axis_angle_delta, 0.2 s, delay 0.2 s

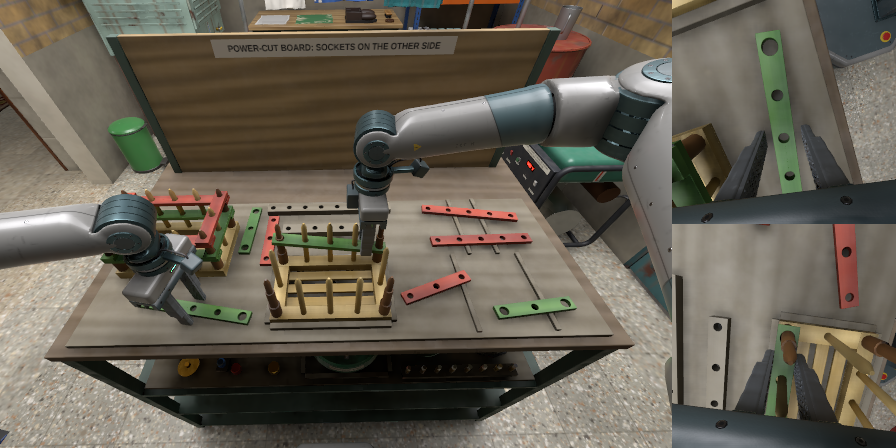R 557 -83 93, 0 0 -100, -100 1 0, 27. L 448 290 26, 0 0 -100, -98 18 0, 46. Base. Camera 150 -14 594, 68 -1 -73, -2 -100 -1

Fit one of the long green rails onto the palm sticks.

right position: 0.0 0.0 -0.8; rotation: 0.89 -0.44 0.10 0.1; gripper: 0.0
left position: 0.0 0.0 0.0
base: 0.0 0.0 0.0
